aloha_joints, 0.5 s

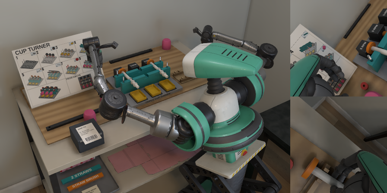R joints 131 82 -98 112 -87 108 -49, 469 -368 45, 10 49 -87, -19 -85 -50, 11, tips 15 33 124, 24 58 125, 6 59 125, -10 40 63, -21 40 57. L joints 136 43 -96 70 111 -72 -9, 667 204 191, 0 0 -100, -80 60 0, 31, tips 15 -24 125, 24 -70 126, 7 -70 126, -10 -40 66, -21 -39 60. Torso joints 111. Base. Camera -501 979 1064, 58 -54 -61, -69 -73 -1
[2.371, 0.754, -1.677, 1.221, 1.929, -1.258, -0.155, 0.33, 0.015, -0.024, 0.125, 0.024, -0.070, 0.126, 0.007, -0.070, 0.126, -0.010, -0.040, 0.066, -0.021, -0.039, 0.060, 2.287, 1.437, -1.706, 1.952, -1.514, 1.876, -0.853, 0.11, 0.015, 0.033, 0.124, 0.024, 0.058, 0.125, 0.006, 0.059, 0.125, -0.010, 0.040, 0.063, -0.021, 0.040, 0.057, 0.111, 0.000, 0.000, 0.000]

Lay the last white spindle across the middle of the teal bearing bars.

[2.368, 0.754, -1.675, 1.220, 1.927, -1.258, -0.155, 0.33, 0.015, -0.023, 0.125, 0.024, -0.070, 0.126, 0.007, -0.069, 0.126, -0.010, -0.040, 0.066, -0.021, -0.039, 0.059, 2.383, 1.361, -1.641, 1.863, -1.439, 2.020, -0.854, 0.00, 0.016, 0.046, 0.120, 0.022, 0.051, 0.123, 0.006, 0.052, 0.122, -0.010, 0.041, 0.058, -0.021, 0.040, 0.054, 0.111, 0.000, 0.000, 0.000]
